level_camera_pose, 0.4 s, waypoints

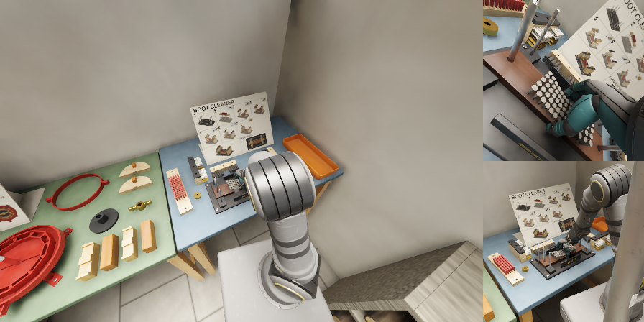R -2 627 435, 0 100 -1, -42 1 91, 49, tips 13 9 105, 20 70 105, 5 70 105. Base. Camera 658, 0 74 68, 100 0 0
R500657359500600499458501591049t500500500i500500500m500500500 B500500500

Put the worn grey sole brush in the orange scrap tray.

R500650359500600499458500591034t502531493i499484498m499483496
